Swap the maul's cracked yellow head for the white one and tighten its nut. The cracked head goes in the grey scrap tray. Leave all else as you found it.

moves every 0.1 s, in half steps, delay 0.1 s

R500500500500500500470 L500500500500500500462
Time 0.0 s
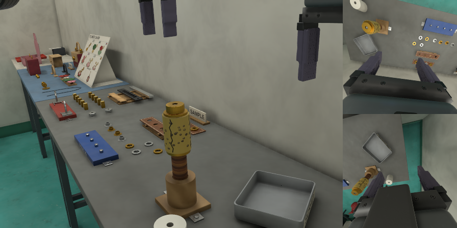C519 R556533358500600500547500412094e468484335 L493519438500600500453500588094e406486439

R488504503500500496500 L497506493500504500500
R470512507502498490500 L491514485500512500500
R446524512503498483500 L481524474500522500500
R429532518506498475500 L477532465500530500500
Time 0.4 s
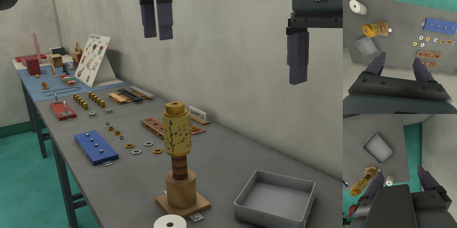C519 R552535359505600501548498412090e464486334 L492521436500600500459500591068e405487438

R417536521507498472500 L474536459500534500500
R415536522507496472500 L473536457500534500500
R415534522509494472500 L477532460500534500500e472508478
R413534521511494473500 L478528462500536500500
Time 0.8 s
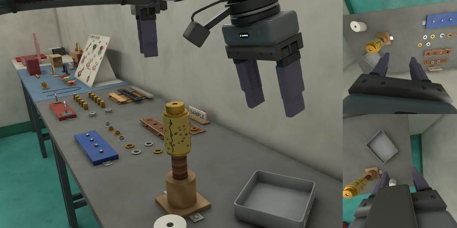C519 R534542364526596506549492413064e440492325 L487529427500600500483500599056e399489435

R412534519512492474500 L479526461500536500500
R413534521512490474500 L479524464500536500500
R412534519514490473500 L479520466500536500500
R409536518515488475500 L479518466500536500500
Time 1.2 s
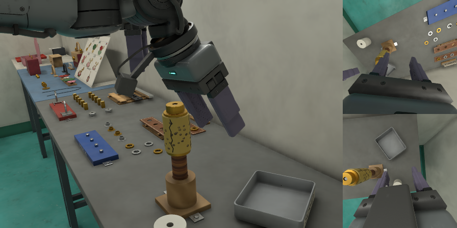C519 R514550369544588517553490416064e420489308 L482534419500600500511500599056e394490432

R411534518517486474500 L481516469498534501500
R411534518519486475500 L481516469498534501500
R410534516520486477500 L483514468500536500500
R410532516522484476500 L484514470500536500500
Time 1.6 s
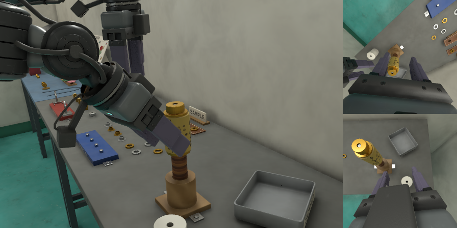C519 R494558373556576533559491420064e405482298 L478538412500600500537500593056e390491430

R410532516523484478500 L482512471500536500500
R411530513524484480500 L482510471500534500500
R416528513526484481500 L485508474500534500500
R419528511527484483500 L485508474500536500500
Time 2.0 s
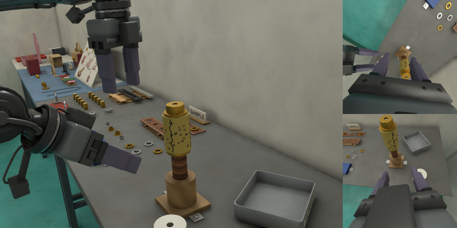C519 R474565376562559552567494426064e397476292 L474540405500600500561500580056e388491429

R423528510525484484500 L485506472500534500500
R425526509525484484500 L484506476500532500500
R440518508521488488500 L489506481498526501500
R458512504514492491500 L491504486498518501500
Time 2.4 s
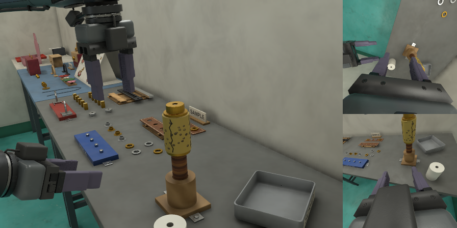C519 R457571377561540568575499434064e398476292 L471542400500600501579500562056e386491428

R477506502509494496500 L496502491500510500500
R492502502504498498500
hold
hold
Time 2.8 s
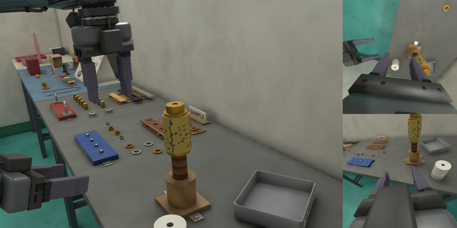C519 R453572378560534572577500436064e398477294 L470542398500600500583500556056e386491427

hold
B505499498
B518497493
B533495487
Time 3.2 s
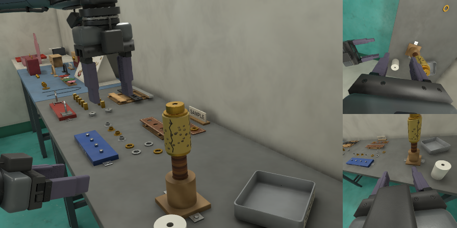C519 R454572378561535572576500435064e399477294 L471543398499600500583500556056e386491428

B545493482
B550492480
B547492481
B538493484
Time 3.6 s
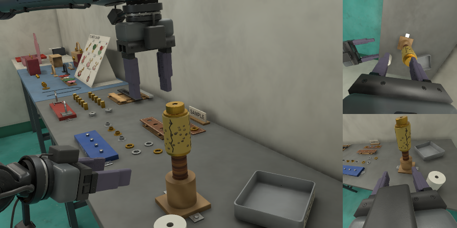C519 R473572381565534568573500431064e412477300 L491542401500600500586500551056e406491434

B523496490
hold
hold
hold
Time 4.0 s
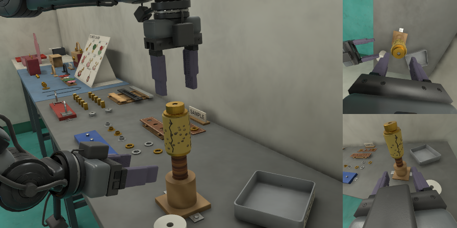C519 R482572382566534567571500430064e420477303 L500542401500600500587500549056e419491437

hold
L503498501
hold
hold
R506502506 L499520503
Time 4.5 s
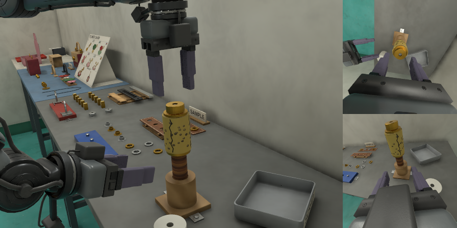C519 R481572382566534567571500430064e420477302 L499542401500600500587500549056e418491437

R511506512 L500538504
R515508519 L500540504
R519510521 L500532500499506498500
R523512524 L499520498499540498500
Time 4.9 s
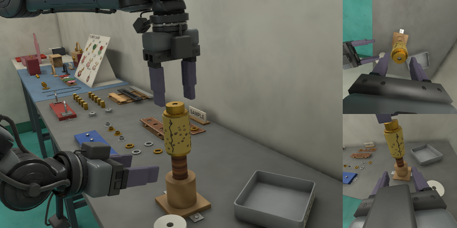C519 R483573385566534567571500430064e421479304 L500548402500600500587500549056e419491439

R528514528 L500508500500576500500
R532514532 L501500502500592500500
R533516534 L501498502500596500500
R532518535 L500500500500596500500
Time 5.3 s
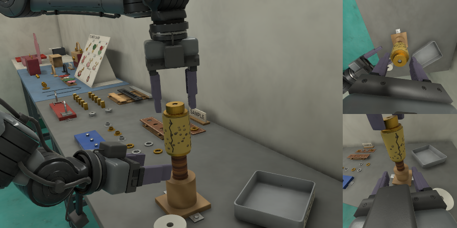C519 R489576390566534567571500430064e426483310 L500551401500600500600500504056e420491439

R531516533500498500500 L499500498500594500500
R530514531 L499500498500594500500
R526514529 L502500499501594502500
R524512525 L501500502501594502500
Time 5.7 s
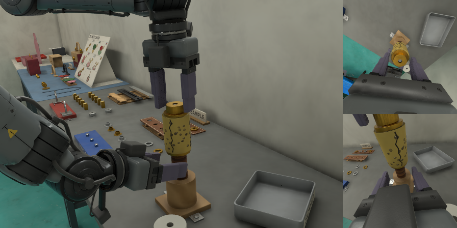C519 R496579398566534567572500430064e432487317 L499551401501600500577500436056e424491439

R520510519 L500498500498594501500e518496494
R516508516 L500500500498594501500e505498497
R513508515 L498502501500594500500e502500499
R510506510 L499500498500594500500e500500500
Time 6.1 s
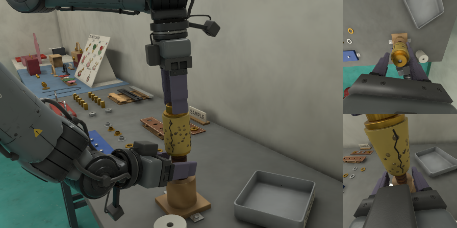C519 R501582403566534567572500430064e436489322 L500551402500600500515500401056e428490438

R508504507 L500500500500588500500e500500500
R505502504 L499500498500554500500
L500500500500520500500
hold
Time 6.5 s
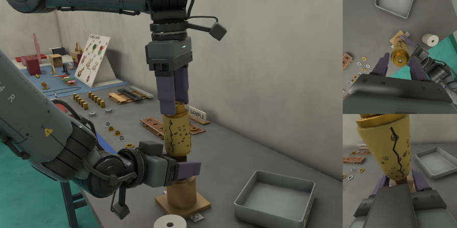C519 R503583404566534567572500430064e438489324 L499551402500600500457500410056e428490438

hold
hold
R500500500500500500460 L500500500500498500468
R500500500500500500460
R500500500500500500460
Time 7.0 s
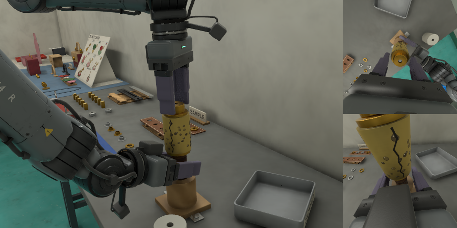C519 R503583404566534567572500430064e438489324 L500551401500600500456500410056e429490438

hold
hold
R500500500500500500474
hold
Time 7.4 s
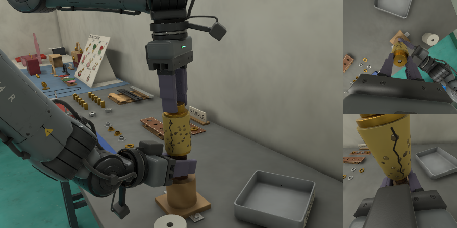C519 R503583404566534567571500430035e438489324 L500551401500600500456500410035e429490438

hold
L500500500500476500500
L500500500500432500500
L500500500500402500500
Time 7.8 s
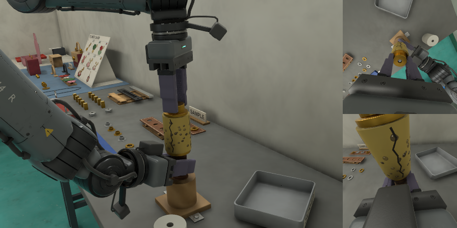C519 R503583404566534567572500430034e438489324 L500551401500600500463500407035e428490438

L500500500500394500500
L500500500500394500500
L500500500500392500500
L500500500500392500500
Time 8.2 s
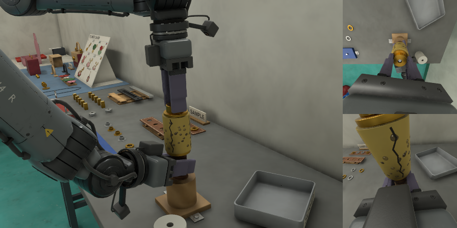C519 R503583404566534567572500430034e438489324 L500551401500600500539500408035e423491439

L500500500500394500500
L500500500500394500500
L500500500500392500500
L500500500500392500500
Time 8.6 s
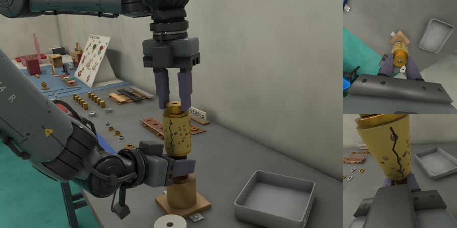C519 R503583404566534567571500430034e438490324 L500551401500600500594500466035e419491440

L500500500500392500500
L502500499500392500500
L502500499499392498500
L500500500499394498500
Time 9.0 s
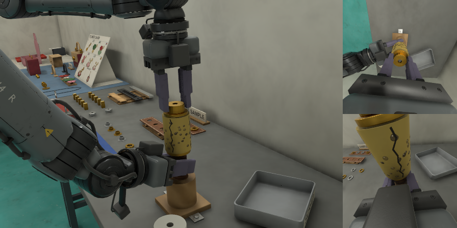C519 R503583404566534567572500430034e438490324 L500551401500600500589500546035e418492441

L500500500499394498500
L502500499500392500500
L502500499500392500500
L502500499500394500500
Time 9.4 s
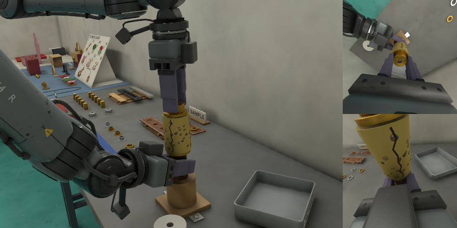C519 R503583404566534567572500430034e438489324 L499551401500600500527500596035e419491441

L500500500499392498500
L500500500500392500500
L502500499500394500500e522496485
L502500499500394500500
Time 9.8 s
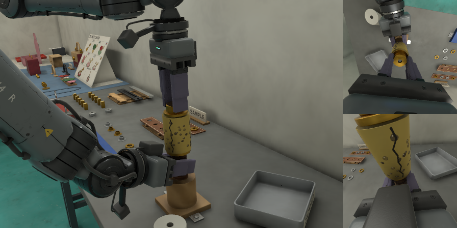C519 R503583404566534567572500430034e438490324 L499551401500600500448500585035e421491440

L500500500500392500500
L500500500499392498500
L502500499500392500500
L502500499500418500500e509496488
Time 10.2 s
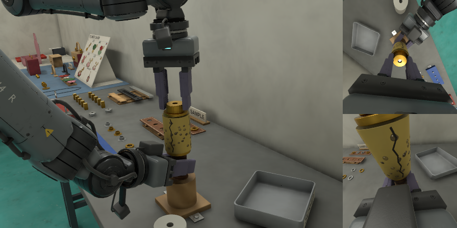C519 R503583404566534567572500430034e438490324 L499551401500600500402500520035e426490436

L502500499500462500500
L500500500499490498500
hold
hold
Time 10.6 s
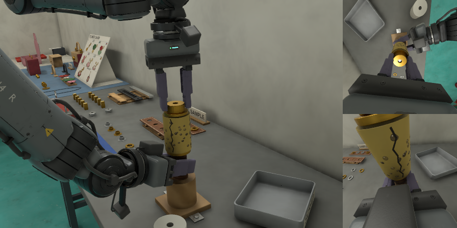C519 R503583404566534567572500430034e438489324 L500551401500600500402500482035e427489435

L500500500500502500510
hold
hold
hold
hold
